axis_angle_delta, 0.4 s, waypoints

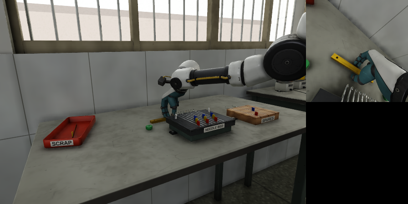R 569 -419 15, 0 0 -100, 84 -53 0, 32, tips 15 23 124, 24 70 126, 6 71 125, -10 40 66, -21 39 60. Base. Camera 238 292 267, 49 -84 -23, -87 -49 -4

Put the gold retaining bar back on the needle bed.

position: 0.0 0.0 -0.1; rotation: 0.18 0.92 -0.34 0.1; gripper: 2.0; thumb: 0.0 0.6 0.0; index: 0.0 -0.8 0.0; middle: 0.0 -0.7 0.0; ring: 0.0 0.0 0.0; little: 0.1 0.0 0.0
base: 0.0 0.0 0.0
